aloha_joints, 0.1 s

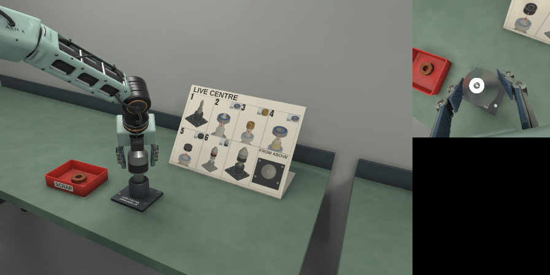R joints -52 40 -54 104 75 45 98, 615 183 118, 40 31 -86, 64 -77 2, 72. Torso joints 349. Base. Camera -59 -362 582, 82 40 -41, 46 -89 5
[-0.899, 0.690, -0.946, 1.814, 1.305, 0.784, 1.703, 0.52, 0.349, 0.000, 0.000, 0.000]

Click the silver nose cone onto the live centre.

[-0.939, 0.607, -0.999, 1.866, 1.234, 0.795, 1.720, 0.52, 0.349, 0.000, 0.000, 0.000]
